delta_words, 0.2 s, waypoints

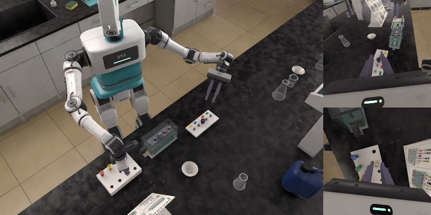R -167 1256 583, 10 99 4, 33 0 -94, 26. L 286 1169 974, -36 57 -74, -90 0 44, 28. Base. Camera 1357, 1 79 62, 100 -1 0

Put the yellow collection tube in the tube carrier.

R right 0 close 26 L right 0 B500500500
